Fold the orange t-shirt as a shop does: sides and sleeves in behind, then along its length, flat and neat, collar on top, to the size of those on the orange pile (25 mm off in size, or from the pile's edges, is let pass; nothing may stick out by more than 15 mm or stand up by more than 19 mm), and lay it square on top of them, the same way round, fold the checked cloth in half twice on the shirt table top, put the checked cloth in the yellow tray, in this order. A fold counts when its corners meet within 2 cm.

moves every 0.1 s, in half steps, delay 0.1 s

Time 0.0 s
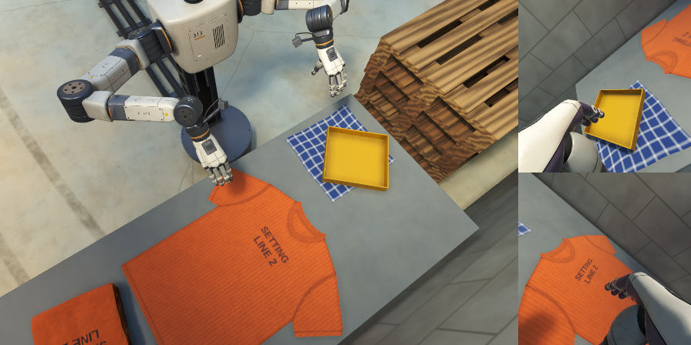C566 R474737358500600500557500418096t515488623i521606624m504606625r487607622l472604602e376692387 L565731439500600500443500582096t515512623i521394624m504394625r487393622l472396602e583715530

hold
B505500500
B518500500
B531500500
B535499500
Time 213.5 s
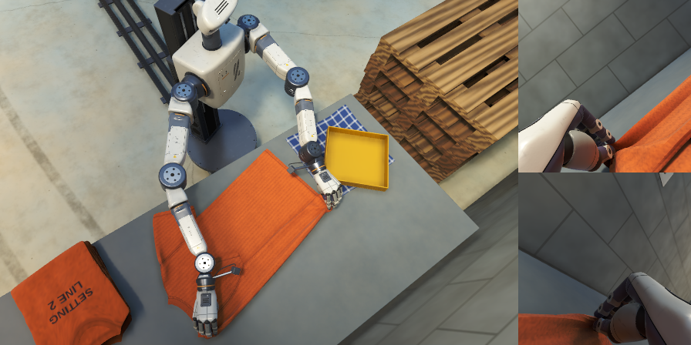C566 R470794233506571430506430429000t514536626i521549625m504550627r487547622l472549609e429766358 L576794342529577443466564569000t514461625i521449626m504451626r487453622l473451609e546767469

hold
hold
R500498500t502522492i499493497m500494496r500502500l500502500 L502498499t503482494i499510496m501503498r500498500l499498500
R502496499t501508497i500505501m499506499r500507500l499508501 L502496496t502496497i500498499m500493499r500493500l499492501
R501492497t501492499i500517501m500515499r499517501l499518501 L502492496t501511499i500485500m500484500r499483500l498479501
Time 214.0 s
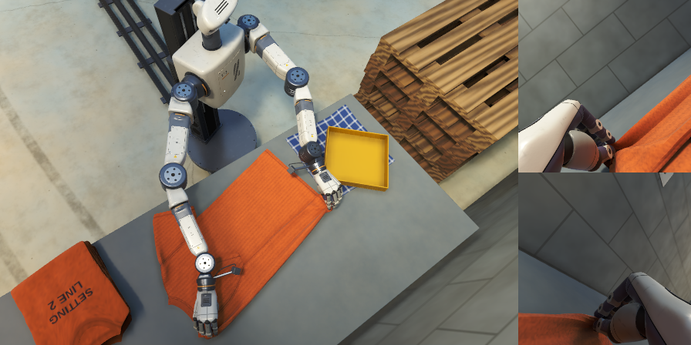C566 R470794233505571430506430429000t514536626i521550625m504550627r487548622l472550609e430766358 L576794342529577443466564569000t514461625i522449626m504450626r488452622l472450609e546767469

R501492497t501486499i500520501m500519499r500519501l500520500 L502492496t501516500i499479501m500480500r500481500l500481500
R500494500t501483499i500520499m501516499r501514500l501514499 L503494498t501518500i499481499m500484500r501486500l500485499
Rt500490499i500511498r501508499l501507499 Lt500510500r501491500l501493499
Ri500504499r500506499l501505500 Lt500503500i500497499r500494500l501495499
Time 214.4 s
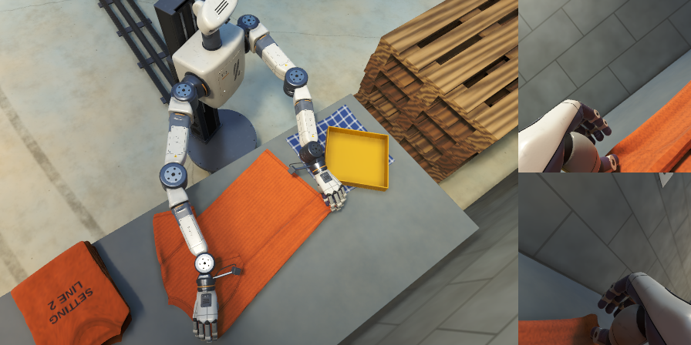C566 R470793233505571430506430429031t515523625i521570626m504570626r488567622l472570609e430766358 L577793342529577443466564569032t515477624i521430626m504430626r488433622l471430610e545766468

Rm500501500
Ll501499500
Rt500501501
R498494501 L500492500
R498482504t500501500 L499480503e507482500
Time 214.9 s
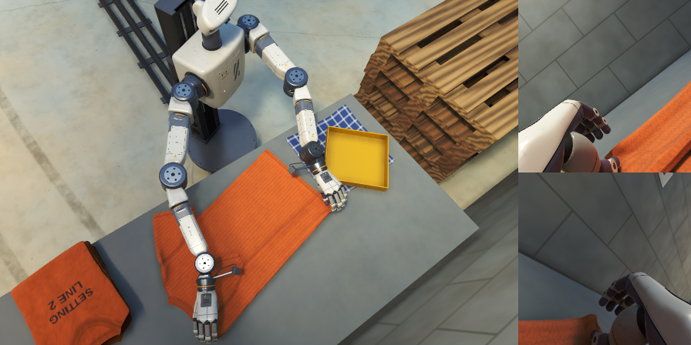C566 R470793233505571430506429429035t515522624i521572625m504572625r487572621l473574610e430766358 L577793342529577443466564569035t515478625i521428626m504429625r487428622l472426609e545766468

R495466508 L497466506e514470508
R492450514 L491454512501500502500
R483442526504498500500 L482444517504498502500
R473440544510496501500 L474440527508498505500e530468527
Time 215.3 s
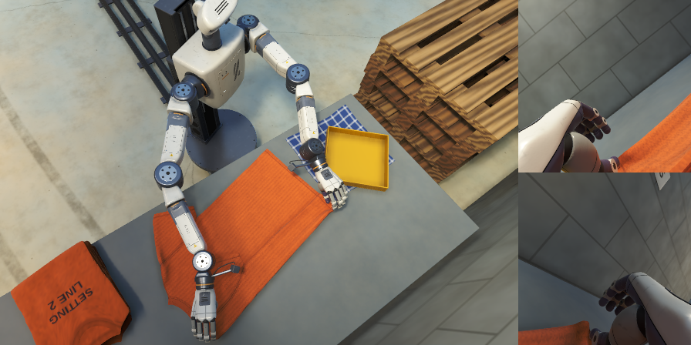C566 R469786234505571430506429429034t515523624i521572625m504572625r487572621l473574610e425763358 L576787343529577443466564569034t515478625i521428626m504429625r487428622l473426609e547761470

R461446560514494504500 L463444536511498507500
R457462572518494503500 L458458543514498508500
R454478576521494504500 L454476544517496509500
R452490577521492504500 L452490545518496510500
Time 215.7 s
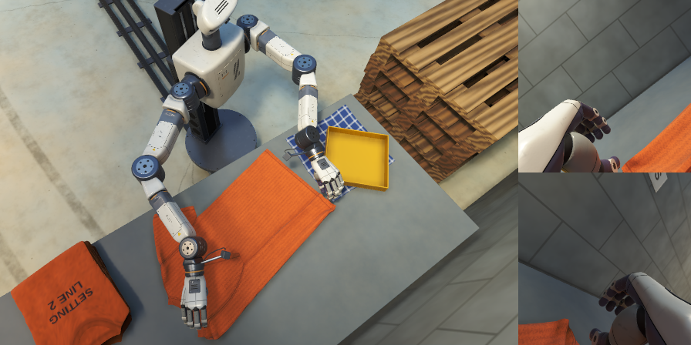C566 R462776246506577436509436424034t515523624i521572625m504572625r487572621l473574610e407758361 L569776350526582448462558572034t515478625i521428626m504429625r487428622l473426609e553754475

R450496581522492506500 L450496546518498510500
R450498581524492505500 L451498547518498510500
R452498580524492505500 L450498546517496509500e508474514
R452498580523492503500 L452498545517496509500e504460514
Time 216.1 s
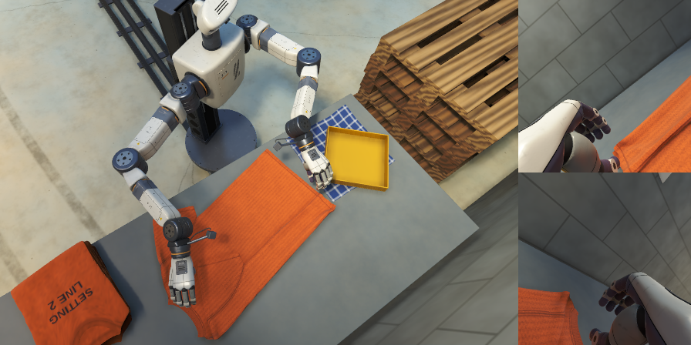C566 R452775262506585448515448416034t515523624i521572625m504572625r487572621l473574610e390759369 L559775360521589459456546577034t515478625i521428626m504429625r487428622l473426609e557749480

R450500581521494504500 L450500546518496510500e502462511
R450498581522494506500e451522538 L451496547518496510500e502470511
R452498580524492505500 L451498547518496510500e502476511
R452500580524492505500 L453498546518496510500
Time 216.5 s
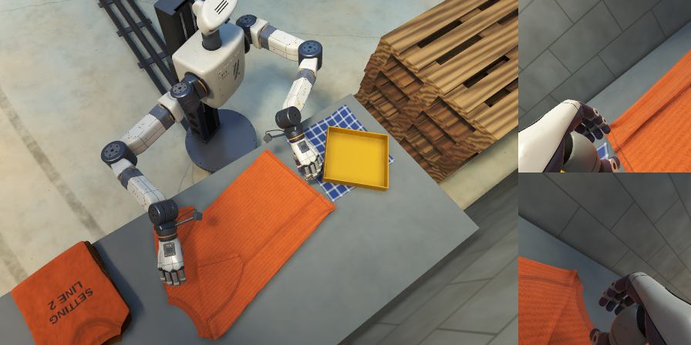C566 R442775279505592461520461410034t515523624i521572625m504572625r487572621l473574610e378762377 L548775369516594470451534580034t515478625i521428626m504429625r487428622l473426609e558743482

R451500578524494505500 L452498545518498510500
R451498578524494505500 L452498545518498510500
R451498578524494505500 L452498545518496510500
R451498578524494505500e472518535 L450496546518496510500
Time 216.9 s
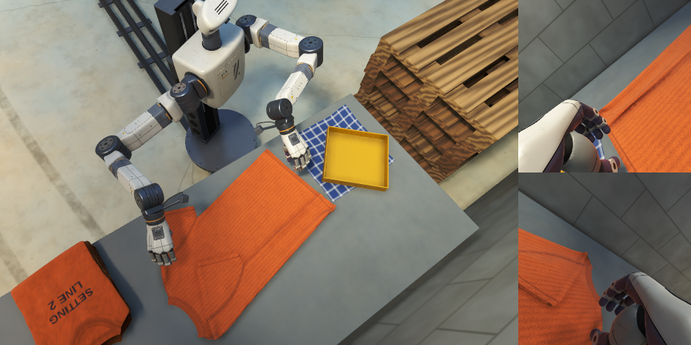C566 R432775296504597476526476406034t515523624i521572625m504572625r487572621l473574610e370766385 L538774379510598481448521583034t515478625i521428626m504429625r487428622l473426609e558739484

R451502578521494504500e473520537 L450502546517496509500e492472502
R452508577521494504500e472520540 L450508546517498509500e493472504
R452518577518494503500 L451518547514498508500e498486504
R454528576515496503500 L451528547511498507500e501498502
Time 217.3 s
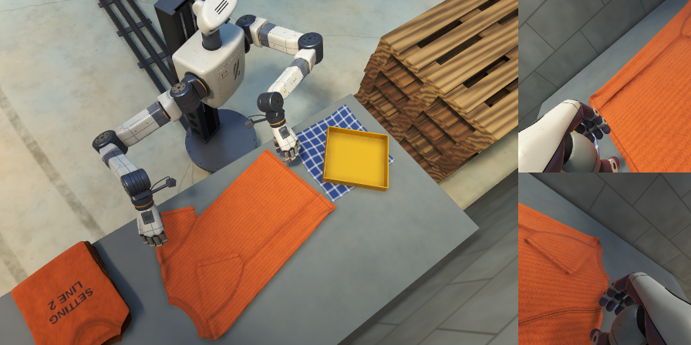C566 R422775312502600490531490405034t515523624i521572625m504572625r487572621l473574610e364770393 L528775389504600493445508583034t515478625i521428626m504429625r487428622l473426609e557735484

R461536567511498503500 L456534544508498505500
R466538557508498502500 L462538539506498503500
R476536542 L471536529
R484528528 L479530519503500501500
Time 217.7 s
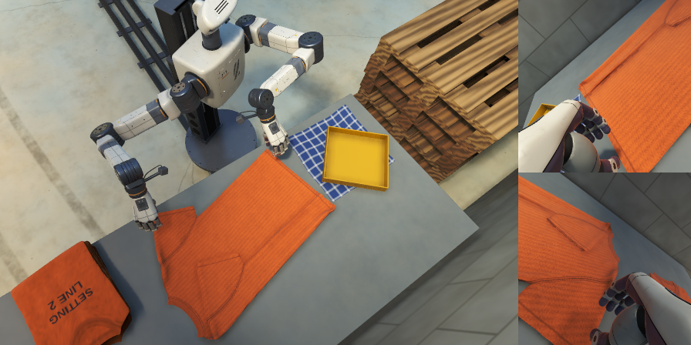C566 R414782327500600498533498406034t515523624i521572625m504572625r487572621l473574610e358774405 L519781398500600499443501582034t515478625i521428626m504429625r487428622l473426609e557735485

R491520517 L487520510
hold
R498502501502500499500 L498502501
hold
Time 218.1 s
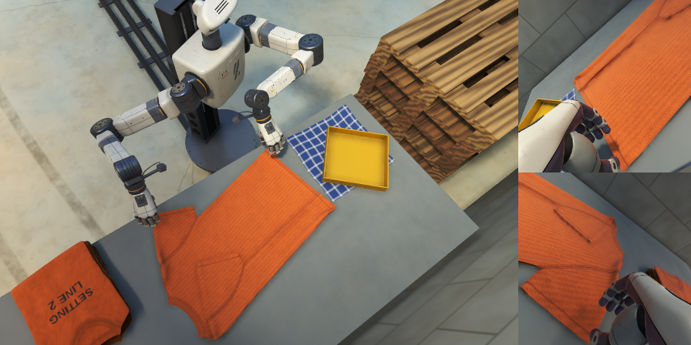C566 R411786331500600499534499406034t515523624i521572625m504572625r487572621l473574610e356776410 L516786401500600500443500582034t515478625i521428626m504429625r487428622l473426609e558737484

R500500500
R500502500
R502508499 L502508499500498500500
R501516497500498500500 L502516499500494500500
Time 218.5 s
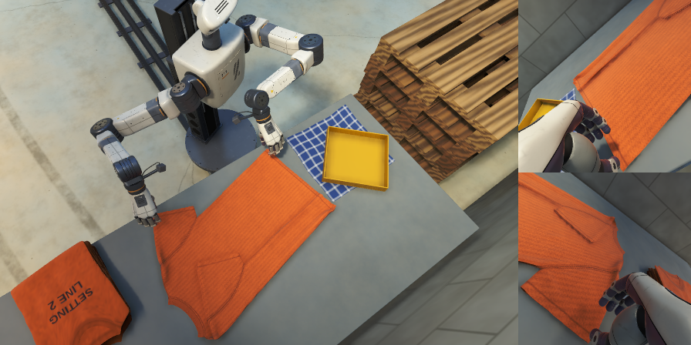C566 R411786331500600500534499406034t515523624i521572625m504572625r487572621l473574610e356776410 L516786401500600500443500582034t515478625i521428626m504429625r487428622l473426609e558737484

R501526497e502512503 L503528501500490500500
R500534496501496502500 L503536501500488500500
R500536496501494502500 L503540501500488500500
R500536496 L504538500500488500500
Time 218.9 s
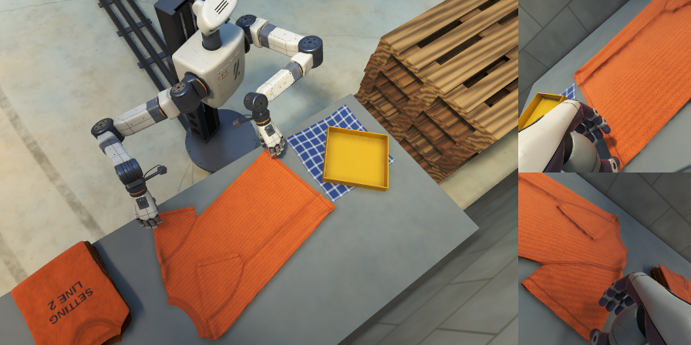C566 R412791330500600500535500406034t515523624i521572625m504572625r487572621l473574610e356778411 L516791401500600500438500579034t515478625i521428626m504429625r487428622l473426609e557739483

R499530498500498500500 L504530500500490500500
R499522498500498500500 L502522499500492500500e497506495
R500512500 L500512500e495498496
L500504500
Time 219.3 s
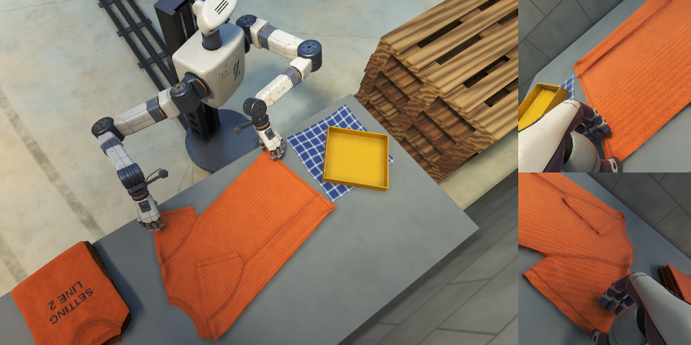C566 R411797330499600500538501407034t515523624i521572625m504572625r487572621l473574610e355779413 L517797401500600500433500574034t515478625i521428626m504429625r487428622l473426609e557742481

hold
hold
R502502499 L500502500
R500504500 L500504500
R500506500 L500508500
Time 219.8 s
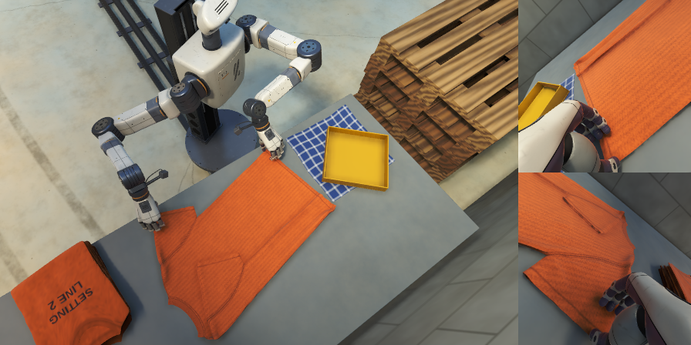C566 R412798330500600500538500407034t515523624i521572625m504572625r487572621l473574610e355779413 L517798401500600500432500574034t515478625i521428626m504429625r487428622l473426609e557742481

R500506500 L500508500
R500508500 L500508500
R500508500 L500506500
L500506500
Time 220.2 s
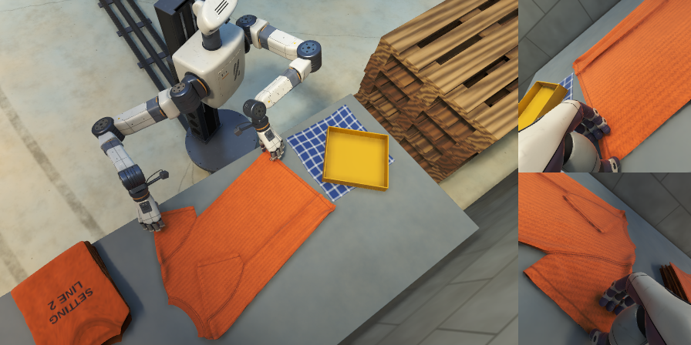C566 R412799330500600500538501407034t515523624i521572625m504572625r487572621l473574610e355779413 L517799401500600500432500574034t515478625i521428625m504429625r487428622l473426609e557742481

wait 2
Rm499500500
R500506500t500499501
L500506500m501499501
Li500501500
R499506498i500499500
L500506500503500501500
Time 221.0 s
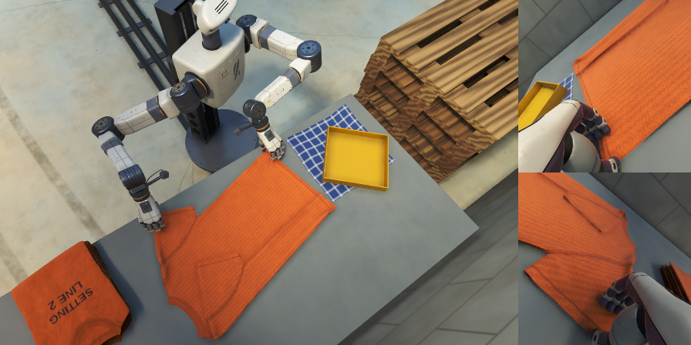C566 R412799330500600500538500407033t515523625i521571625m504571625r487572621l473574610e355779414 L517799401500600499432501574034t515478625i521429625m504429625r487428622l473426609e557743481

hold
Ri501500501
Rm501500500
Rt500498500 Lm499498501
Rt500506500i500493500m500495500r500495500l500497500 Lt500494500i500505500m499505500r500506500l500505500
L499508498
Ri500492499m500495500l500497500 Lt500494500i500505500m500505500r500506500
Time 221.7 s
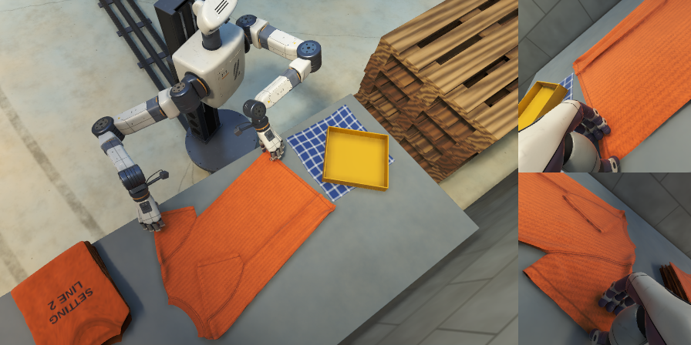C566 R412799330500600500538500407029t515524625i521569626m504569625r487570621l473573610e355779414 L517799401500600499432501574030t515476625i521431626m504431625r487431622l472429609e557743481

Rt500506499i500492499m500495500r500495500l500495500 L498506501t500495500i500505500m500505500r500506500l500505500
Rt500505499m500495500 Lt500495500i500505500m500504500r500506500l500505500
Rt500505500i500495500m500495500r500495500l500495500 L498508501t500495500i500505500m500505500r500506500l500505500
Ri500495500m500495500r500495500l500494500 Lt500495500i500506500m500505500r500506500l500506500
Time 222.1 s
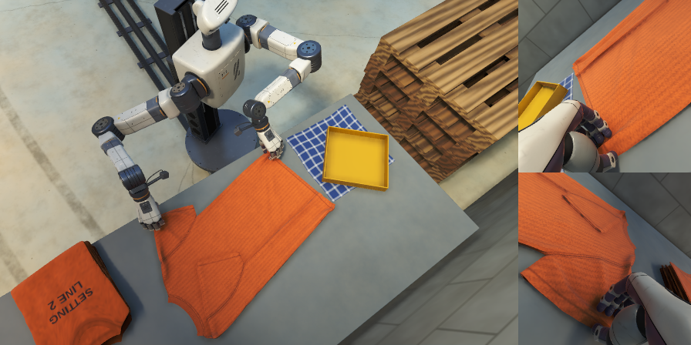C566 R412800330500600500538500407015t515531624i521560625m504563625r487564621l473568610e355779414 L517799401500600499432501574018t515469625i521436626m504437625r487438622l472435609e557743481

Rt500503500i500495500m500496500r500495500l500494500 Lt500495500i500506500r500506500l500506500
Rt500505500i500495500m500495500r500495500l500494500 Lt500495500i500506500m500504501r500506500l500506500
Rt500505500i500495500m500495500r500495500l500494500 L500506500t500495500i500506500m500504501r500506500l500506500
Rt500505500i500494500m500495500r500495500l500494500 Lt500494499i500506499m500505500r500506499l500506500
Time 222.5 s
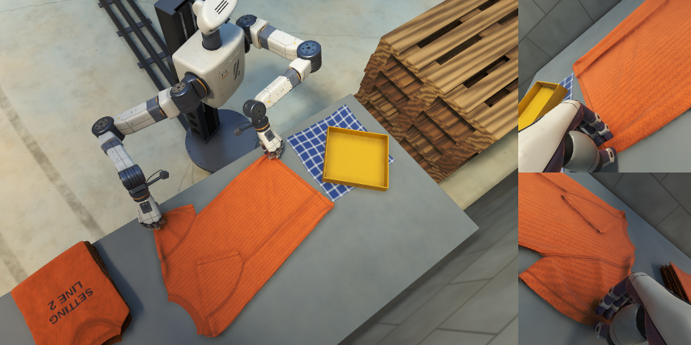C566 R412799330500600500538500407006t515535625i521556626m504557625r487558621l472561610e355779414 L517799401500600499432501574007t516464625i521442626m504442625r487445622l472442609e557743481

Rt500506500i500494500m500495500r500495500l500494499 Lt499494500i500507500m500506500r500506499l500506500
R500508500t500507500i500493499m500495500r500495500l500494499 Lt499494500i500507500m500506500r500505500l501506500
Rt500508499i500494498m500495500r500495500l500494500 Lt500492499i500502499m500506500r500503500
Rt500503499i499496499m500494500r500495500l500495500 Lt500496498m500507499
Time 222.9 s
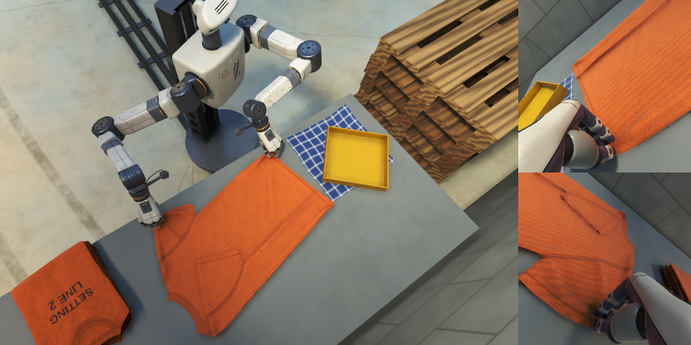C566 R412799330500600500538500407000t515537626i522552626m504553626r487552622l472553609e355779414 L517799401500600499432500574001t515463626i521446627m504447626r487452622l472449610e557743481

R499508498t501508498i499495499m500498499r500496500 Lt500490497i499507498m500503498
R500502496t501514495i498492497m500497497 L500506500t501485495i499511497m501504497
R503492494t502521493i499489496m501496497 L501500497t502478492i499514496m501504497l500501500
R507476489t502523491i498487495m501495497 L502494496t502476491i499513495
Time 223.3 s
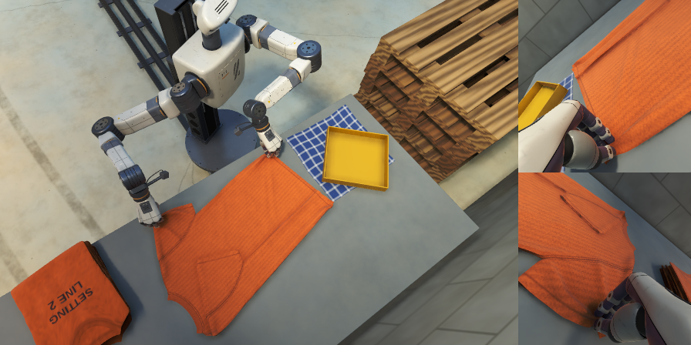C566 R412799330499600500538500407000t514538625i521551626m504551625r487547622l472549609e355779413 L517799401500600500432500574000t515463626i521447626m504448626r487453621l473451610e557743481

R511462484 L507486496
R514448480500498500500 L509478495
R517440478t503522492 L509472492
R521438473e520482451 L511472491
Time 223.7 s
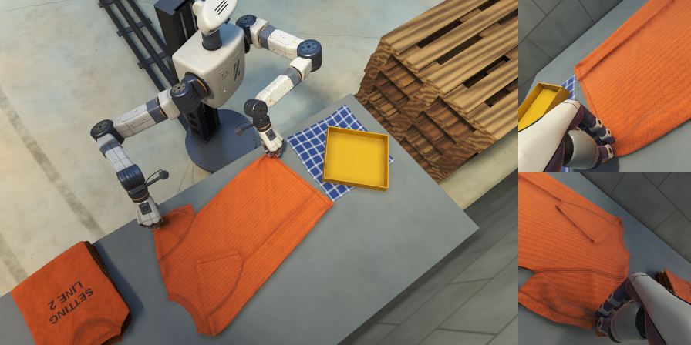C566 R414791326500600500539500408000t513539625i520551626m504551625r487547622l472549609e357776408 L518796400500600500432500574000t515462626i522448626m504447626r487453621l473451610e557742481

R525440471e526482445 L513474490
R530442468 L515476486
R533446469 L515478486
R532452472 L513482487
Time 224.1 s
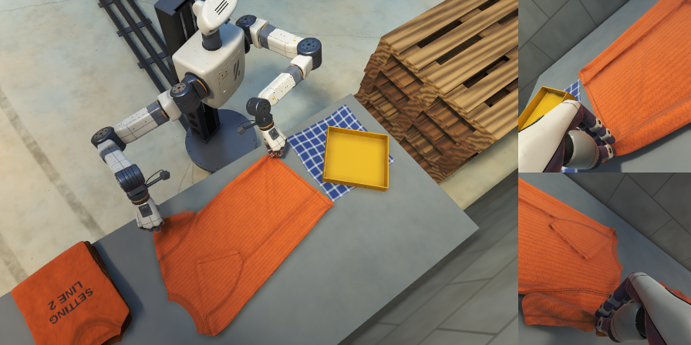C566 R420778320500600500539501408000t513539625i519551626m504551625r487547622l472549609e362771397 L521791398500600500432500574000t515462626i522448626m504447626r487453621l473451610e556740482

R527460475 L510486489
R519472482 L509490492
R513480487 L506492494
R508488493 L503494498
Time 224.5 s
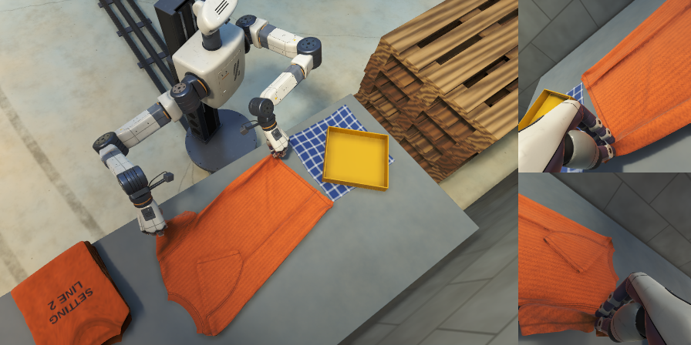C566 R425771316500600501539501408000t513539625i519551626m504551625r487547622l472549609e367767389 L523788396500600500432500574000t515462626i522448626m504447626r487453621l473451610e556739482

hold
L500500500
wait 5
L500502500
hold
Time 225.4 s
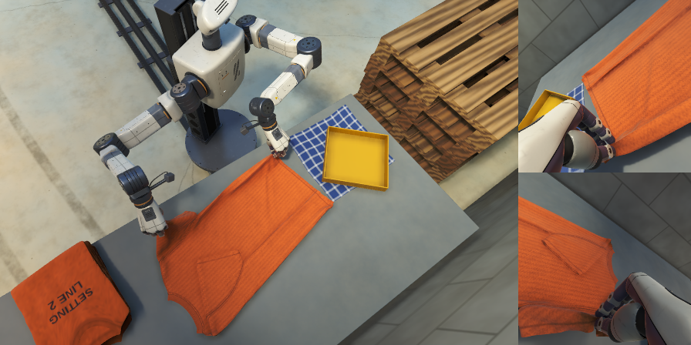C566 R425770315500600500539500408000t513539625i519551626m504551625r487547622l472549609e368766387 L523787396500600500432500574000t515462626i522448626m504447626r487453621l473451610e556738482

hold
hold
R505494497 L502496499
R511488491 L503494498
R519480484499502498500 L508490498
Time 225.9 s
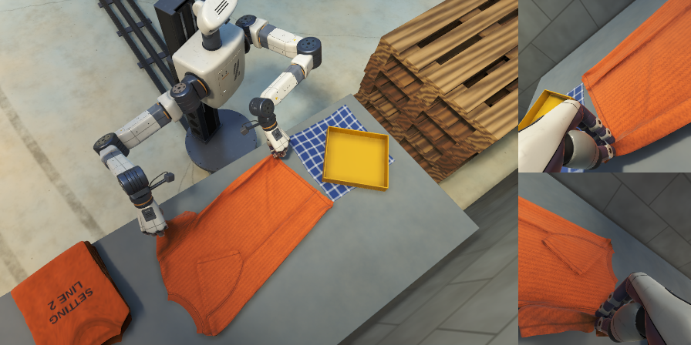C566 R425770315500600500539500408000t513539625i519551626m504551625r487547622l472549609e368766387 L523787395500600500432500574000t515462626i522448626m504447626r487453621l473451610e556739482

R524474479 L512486497
R533464473500502500500 L515482498
R537458469500502500500 L517480497
R541460464 L519482493
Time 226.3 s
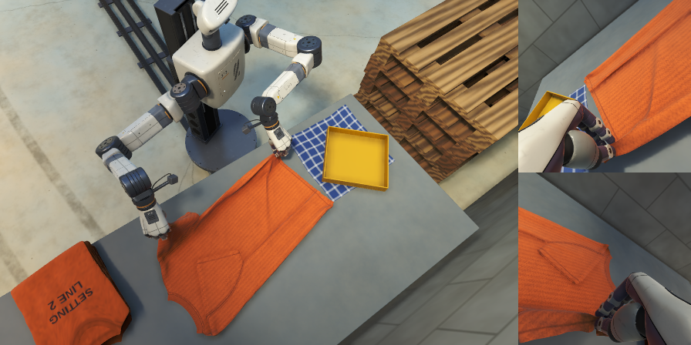C566 R430764311500600500538500407000t513539625i519551626m504551625r487547622l472549609e374763381 L525785395500600500432500574000t515462626i522448626m504447626r487453621l473451610e556738483

R543464463500502500500 L519484489e498490501
R544470460 L519488484e495488499
R545474457500504500500 L519490484e495494496
R545482457 L519496484
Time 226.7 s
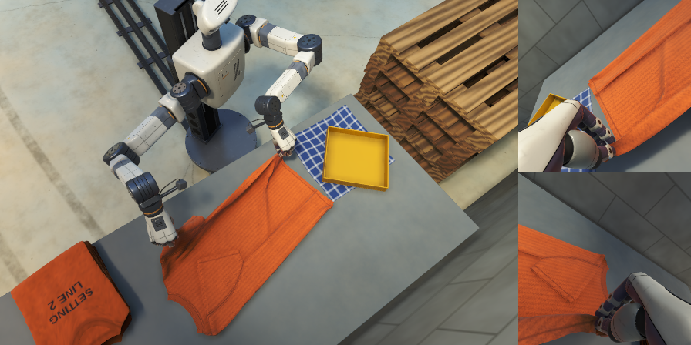C566 R439757303501600501537500407000t513539625i519551626m504551625r487547622l472549609e384758373 L529781393500600500432500574000t515462626i522448626m504447626r487453621l473451610e556736483

R546492456498504501500 L518500483
R546510459 L518506483
R546522456498504501500 L518510483
R545528457499504498500 L518514483
